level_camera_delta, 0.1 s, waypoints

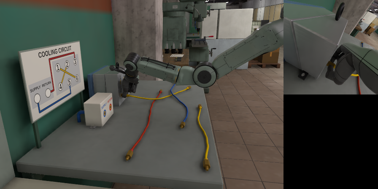R -104 397 1223, -24 97 3, 15 0 99, 3, tips 23 40 128, 24 71 129, 8 54 75, -13 52 67. Base. Camera 1277, -1 30 95, 100 3 0

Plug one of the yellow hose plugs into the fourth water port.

R483499497500499500497t502519490i504482490m500500500r500501500 B500500500
